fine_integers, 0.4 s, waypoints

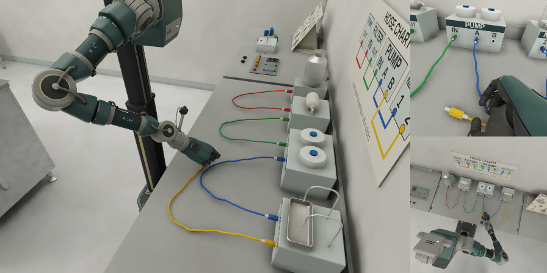R 331 -245 32, 9 50 -86, 99 -16 1, 11, tips 17 28 107, 17 66 108, 7 43 74, -10 40 66, -21 39 60. Base. Camera 544 -885 687, -25 73 -64, 95 32 -2
33131,-24508,3240,-20902,-17745,-5858,1123,1741,2825,10652,1739,6564,10775,655,4332,7400,-1012,3984,6584,-2127,3866,5957,0,0,0

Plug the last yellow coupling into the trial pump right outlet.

33402,-22469,13,-21220,-17393,-5960,1211,1744,2819,10653,1762,6600,10750,653,4339,7417,-1020,3985,6583,-2094,3858,5952,-2,-5,-2
